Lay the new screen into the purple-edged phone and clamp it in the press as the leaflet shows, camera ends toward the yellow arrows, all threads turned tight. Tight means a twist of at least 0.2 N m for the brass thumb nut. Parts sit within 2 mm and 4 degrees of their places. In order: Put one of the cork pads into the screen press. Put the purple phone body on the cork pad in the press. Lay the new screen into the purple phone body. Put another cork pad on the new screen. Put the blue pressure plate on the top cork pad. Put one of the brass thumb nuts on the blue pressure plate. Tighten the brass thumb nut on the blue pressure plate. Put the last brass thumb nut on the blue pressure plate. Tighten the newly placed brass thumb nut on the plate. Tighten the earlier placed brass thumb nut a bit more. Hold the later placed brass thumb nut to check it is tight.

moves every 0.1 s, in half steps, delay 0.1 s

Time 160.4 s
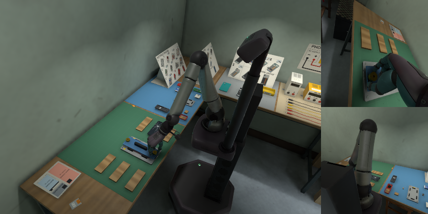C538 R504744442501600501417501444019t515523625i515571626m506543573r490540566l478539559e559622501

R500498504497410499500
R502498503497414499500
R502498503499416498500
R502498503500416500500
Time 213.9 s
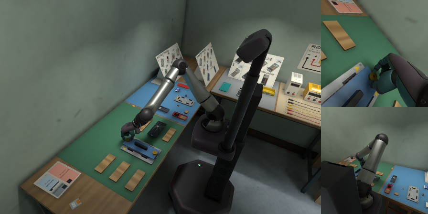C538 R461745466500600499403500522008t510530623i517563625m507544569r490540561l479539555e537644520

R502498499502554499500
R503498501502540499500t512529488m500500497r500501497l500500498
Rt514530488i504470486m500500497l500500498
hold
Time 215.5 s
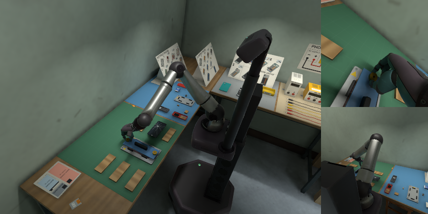C538 R461745466500600499416500554009t512530624i516563626m507545562r490543556l478542551e533645513

hold
hold
hold
hold
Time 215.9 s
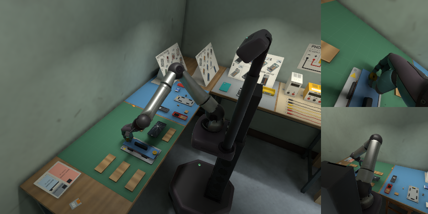C538 R461745466500600500419500559010t514529624i515563626m507545562r490543556l478542551e532646512

hold
hold
hold
Rt507517495i502484495
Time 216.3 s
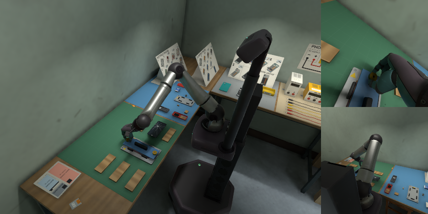C538 R461745466500600500419500559010t515530624i515563626m507545562r490543556l478542551e532646512

Rt499500500i500499500
Rt500498500i500502500
R503498501t501496500i500504500
Rt501491500i500508499m500500502r500499502l500499501
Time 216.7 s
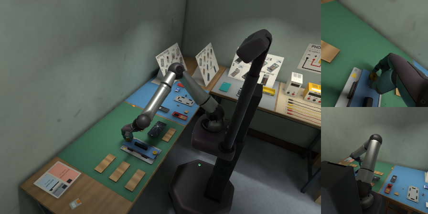C538 R461745466500600499419500559014t514527624i515567626m507545562r490543556l478542551e531646511

Rt500493500i500508499m500498507r500496504l501498505
Rt500496500i500504499m500499508r500499505l500499503
Rm500499507r500499503l501498503
Ri500499500m499500505r500501504l501498503
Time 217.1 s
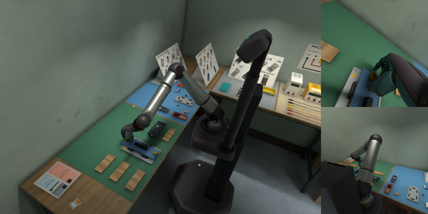C538 R461745466500600499420500559023t515521624i515573625m507543571r490541560l478540555e532646511

hold
Rt500501500r500501503l500500502
Rm500501501r500500502l500500501
R503486501l500500501
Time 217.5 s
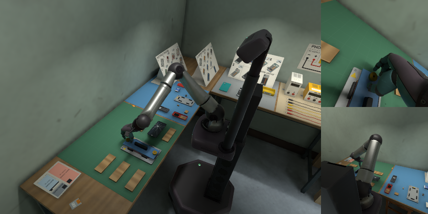C538 R461745466500600499420500560022t515521624i515573625m506543573r490542564l479539558e532646511

R503462501r500499501l500500501
R503454501m500500501r500499501
R503464501l500501501
hold
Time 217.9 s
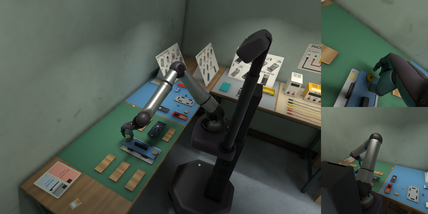C538 R461739466500600499420500560022t515521624i515573625m506543574r490540565l478539559e534643512

Rr500500501
hold
hold
R546492476500472500500
R591486450500442500500
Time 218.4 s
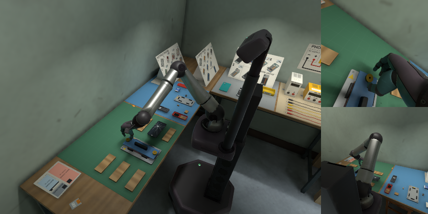C538 R461739466500600499419500559022t515521624i515573625m506543574r490540566l478539560e535642512

R631484431500420500500
R645490423500412500500e573450527
R647498422500410500500e564460527
R645504423500410500500e554472524
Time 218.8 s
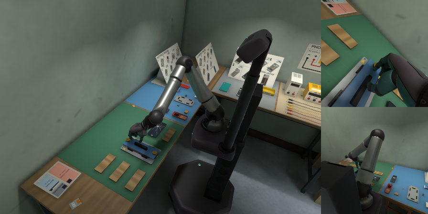C538 R481737455500600500402500520022t515521624i515573625m506543574r490540566l478539560e547634516

R629512432500420500500
R608518442499432498500
R571518463499456498500
R539514480
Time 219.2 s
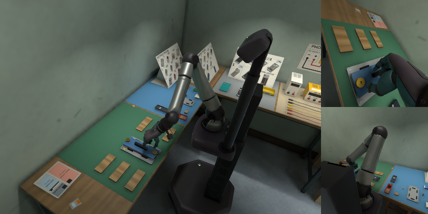C538 R501739444500600500403500476022t515521624i515573625m506543574r490540566l478539560e551631518

R515516494
R506520499
R503522501
R503522501
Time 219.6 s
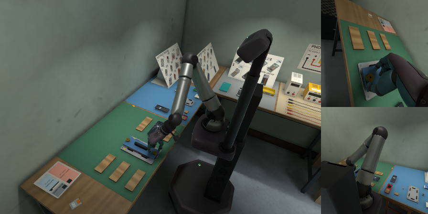C538 R504742442500600500405500470022t515521624i515573625m506543574r490540566l478539560e549633518

hold
R503508501
hold
hold
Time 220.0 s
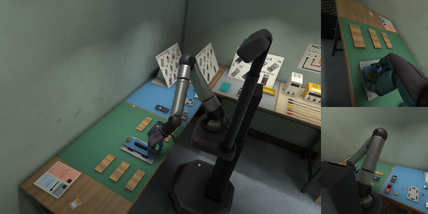C538 R504744442500600500404500470022t515521624i515573625m506543574r490540566l478539560e547635518

hold
Rt500504500i500496500
hold
R501498502501502502500t500504500
R501500502501504502500t500503500i500496500
